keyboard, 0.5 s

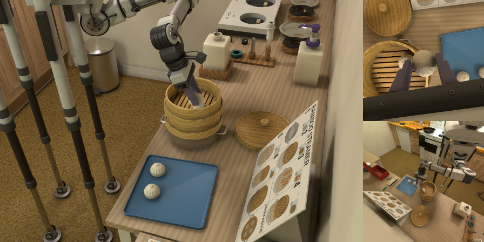R 26 734 1003, 41 91 -8, -19 0 -98, 44. Base. Camera 972, -2 64 77, 100 3 0

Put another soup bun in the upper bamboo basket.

> d29 f7 w100 q17 x1
